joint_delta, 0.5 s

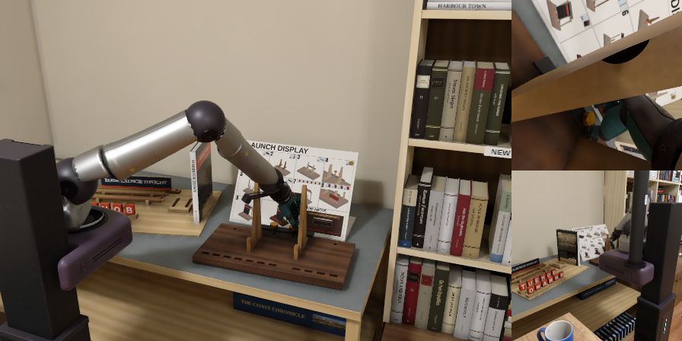R joints 63 67 34 78 -39 6 -42, 583 -404 70, 9 -40 -91, 97 23 -1, 23, tips 10 18 124, 15 69 126, 6 44 74, -10 40 67, -21 39 60. Torso joints 796. Base. Camera -787 -827 802, 86 36 -36, 38 -93 -1

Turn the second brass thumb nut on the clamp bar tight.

R538470495576488459505490t506509499i500501500m500500499r500500500l500500500 B500500501
